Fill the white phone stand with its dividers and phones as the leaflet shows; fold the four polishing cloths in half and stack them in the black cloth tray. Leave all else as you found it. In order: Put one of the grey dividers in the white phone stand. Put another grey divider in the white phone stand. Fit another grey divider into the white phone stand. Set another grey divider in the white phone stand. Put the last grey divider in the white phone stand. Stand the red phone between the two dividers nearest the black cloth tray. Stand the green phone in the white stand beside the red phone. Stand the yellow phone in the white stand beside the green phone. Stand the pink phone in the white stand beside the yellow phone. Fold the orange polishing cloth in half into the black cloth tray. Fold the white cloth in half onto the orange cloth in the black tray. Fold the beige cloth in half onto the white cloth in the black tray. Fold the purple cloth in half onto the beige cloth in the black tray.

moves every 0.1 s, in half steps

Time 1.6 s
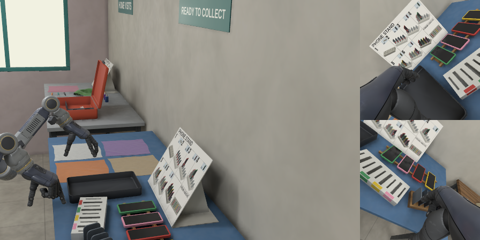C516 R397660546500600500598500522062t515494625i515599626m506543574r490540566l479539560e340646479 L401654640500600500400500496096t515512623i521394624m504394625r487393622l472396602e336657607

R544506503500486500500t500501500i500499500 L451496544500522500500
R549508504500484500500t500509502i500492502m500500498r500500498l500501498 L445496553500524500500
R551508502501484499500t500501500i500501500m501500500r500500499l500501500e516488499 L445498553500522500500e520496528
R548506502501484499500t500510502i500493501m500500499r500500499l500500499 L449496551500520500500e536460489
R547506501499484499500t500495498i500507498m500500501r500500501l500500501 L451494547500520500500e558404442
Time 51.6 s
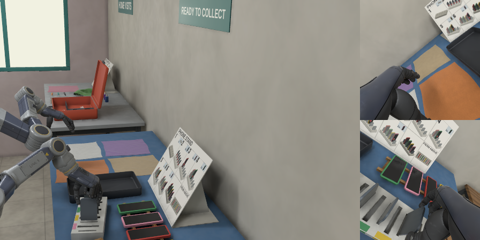C516 R423675578500600499599500512036t515510625i515580625m506544563r490542556l478542551e367642505 L362655708516599505406517469096t515512623i521394624m504394625r487393622l472396602e359638639

R500512500
R499512499
R497512500
R497510500
hold
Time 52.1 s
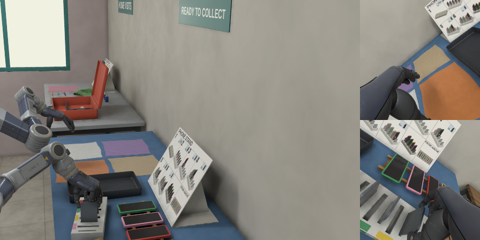C516 R423679578500600500599500512037t515510625i515580625m506544563r490542556l478542551e365644504 L362655708516599505406517469096t515512623i521394624m504394625r487393622l472396602e359638639

R499502499
hold
hold
R499504501
R499512501
